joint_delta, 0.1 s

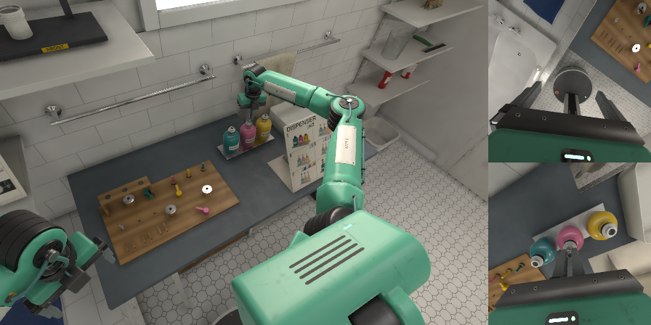R joints 110 75 -118 71 -83 83 -147, 553 -695 178, 1 -1 -100, -63 -77 0, 10. L joints 111 38 -85 117 -67 99 -99, 454 121 371, 0 0 -100, 0 -100 0, 110. Torso joints 599. Base. Camera 149 98 957, 29 -56 -78, -84 -54 8

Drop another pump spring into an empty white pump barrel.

R497498500497503498499490 B500500500
